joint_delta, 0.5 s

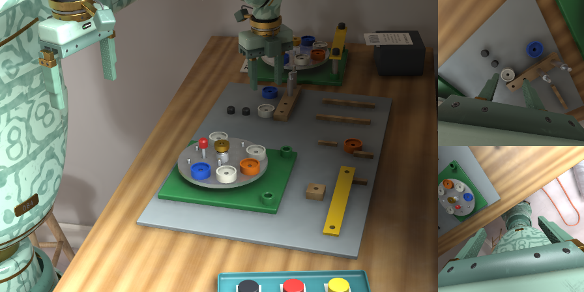R joints 137 12 -87 102 -90 113 -125, 348 12 295, 0 0 -100, 0 -100 0, 110. L joints 87 98 -77 106 127 -109 10, 361 546 85, 0 0 -100, 54 84 0, 50. Torso joints 267. Base. Camera 1135 -722 794, -50 70 -51, 82 57 -4

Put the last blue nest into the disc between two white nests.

L465547465405468594513501 B500500500
